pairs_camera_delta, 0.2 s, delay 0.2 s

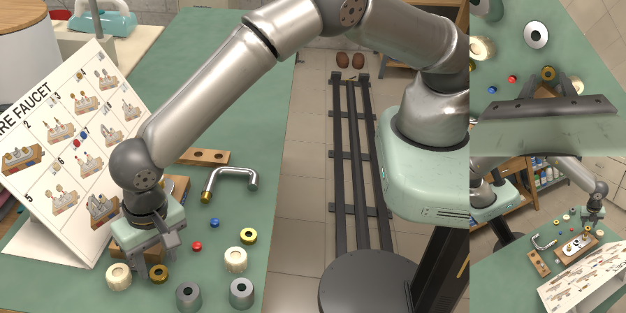R -136 186 735, 1 78 62, -78 40 -48, 47. Camera 644, -1 -78 -62

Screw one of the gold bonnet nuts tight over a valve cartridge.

position x=+0 y=+9 z=+8 rotation rx=-0.1 ry=+0.1 rz=+0.2
